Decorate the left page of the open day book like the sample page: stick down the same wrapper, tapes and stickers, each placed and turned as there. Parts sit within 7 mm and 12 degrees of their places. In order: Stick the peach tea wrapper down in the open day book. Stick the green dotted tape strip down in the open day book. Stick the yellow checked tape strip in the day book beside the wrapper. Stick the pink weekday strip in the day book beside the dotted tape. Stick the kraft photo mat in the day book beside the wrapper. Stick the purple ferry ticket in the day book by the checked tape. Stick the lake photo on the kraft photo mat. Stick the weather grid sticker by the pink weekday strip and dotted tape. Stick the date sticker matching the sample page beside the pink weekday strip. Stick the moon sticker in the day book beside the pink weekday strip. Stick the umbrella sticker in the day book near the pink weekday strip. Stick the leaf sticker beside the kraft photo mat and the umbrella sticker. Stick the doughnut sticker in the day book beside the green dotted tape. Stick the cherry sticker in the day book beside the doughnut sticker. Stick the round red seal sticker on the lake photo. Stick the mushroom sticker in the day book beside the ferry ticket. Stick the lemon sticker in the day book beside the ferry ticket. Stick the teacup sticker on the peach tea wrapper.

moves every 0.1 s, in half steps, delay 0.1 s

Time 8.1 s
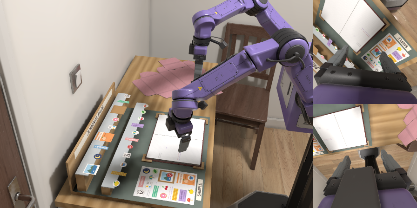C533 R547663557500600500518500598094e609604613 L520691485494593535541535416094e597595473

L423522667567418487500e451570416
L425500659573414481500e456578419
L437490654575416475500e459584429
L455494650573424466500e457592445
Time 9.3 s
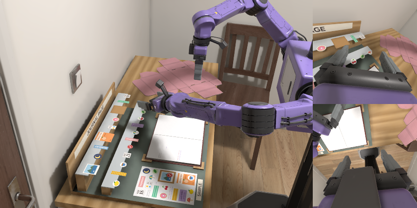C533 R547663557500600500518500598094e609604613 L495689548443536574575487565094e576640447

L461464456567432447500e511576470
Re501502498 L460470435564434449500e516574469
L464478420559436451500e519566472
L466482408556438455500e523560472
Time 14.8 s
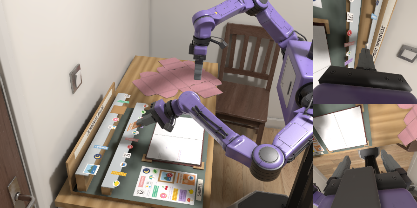C533 R547663557500600500518500598094e609604613 L489691506419557515444418511000e587672434

L642530521493500469500
L640536521493500469500
L638544520493500469500e512500487
L634556521495500469500e508504496
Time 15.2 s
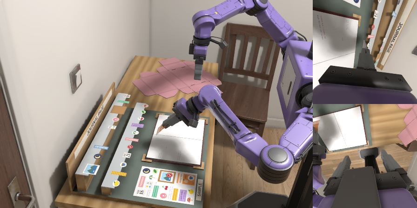C533 R547663557500600500518500598094e609604613 L514696510430571512431429513000e590668429

L614560517496500474500e508510496
L578558512495500482500
L542544505497500489500
L518526503
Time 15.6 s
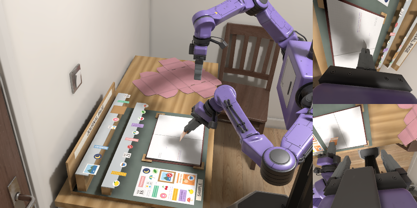C533 R547663557500600500518500598094e609604613 L535705513442581510421441515000e592670428

hold
hold
hold
L503508499
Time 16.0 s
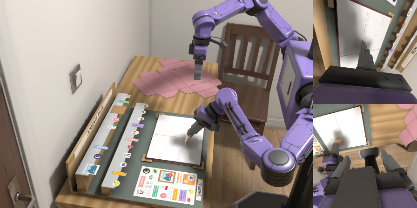C533 R547663557500600500518500598094e609604613 L537709514444582510419443515000e592670428

L507518498
L518524497
L528524496501500498500
L531524493497500489500
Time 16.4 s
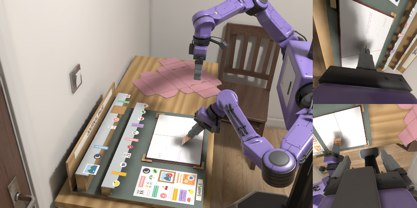C533 R547663557500600500518500598094e609604613 L538711513444582510419443515000e593671427

L530528492495500475500
L521530494490498457500
L513528498489498442500
L506522500487500433500
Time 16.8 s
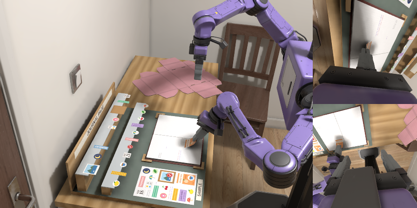C533 R547663557500600500518500598094e609604613 L544716512455589508413454517000e593671428

L504518501488500431500
L502514501488500431500
L502512501487500433500
L500508500490500445500
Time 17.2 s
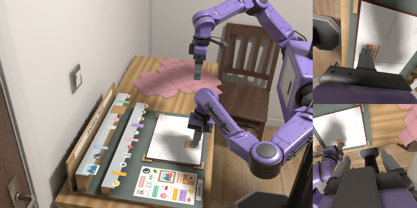C533 R547663557500600500518500598094e609604613 L545720512495600500402495518000e584670436

L499508502493500462500
L499510502
L499512502
hold
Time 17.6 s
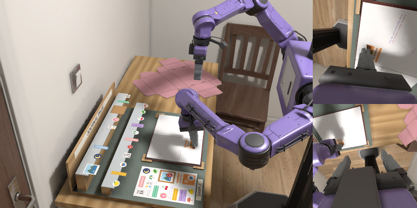C533 R547663557500600500518500598094e609604613 L545721512523597495404523518000e578668444

L500510500499500502510
L500510500500500500508
hold
hold
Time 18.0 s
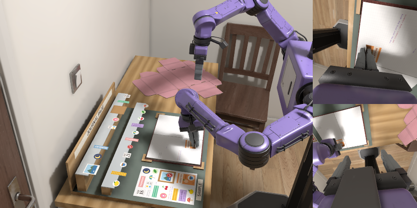C533 R547663557500600500518500598094e609604613 L545721512523597495404523518007e578668445

L500508500
L500500500
L500492500501500504500
L500486500501500511500e508504488
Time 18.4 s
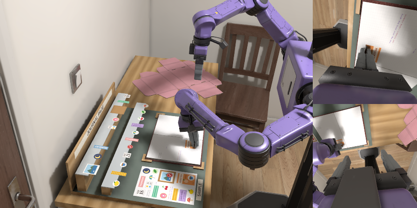C533 R547663557500600500518500598094e609604613 L545721512523597495405524518006e578668445

L504482499503500518510
L516488497504500522500
L525496495505500525500
L533506494
